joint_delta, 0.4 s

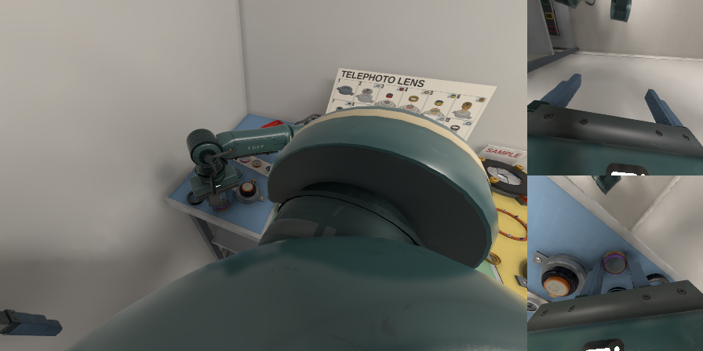R joints 38 61 -48 130 -112 100 -93, 334 -250 865, 0 0 -100, 49 87 0, 39. L joints 77 46 -73 127 87 -102 80, 347 152 958, 1 1 -100, 0 100 1, 110. Torso joints 376. Base. Head -58 47. Camera 72 -67 1304, 36 -58 -73, -85 -53 0

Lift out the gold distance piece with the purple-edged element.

R499501500501500499500515
